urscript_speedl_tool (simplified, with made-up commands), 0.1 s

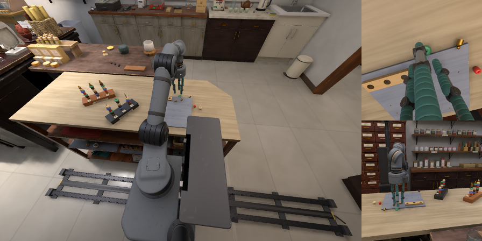R -18 607 722, 0 100 0, 94 0 34, 42. Camera 661, 0 81 59, 100 0 0

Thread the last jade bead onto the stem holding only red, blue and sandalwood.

speedl(in_tool([-0.010, 0.029, 0.028, 0.01, -0.02, -0.24]), a=5)
rq_move(172)
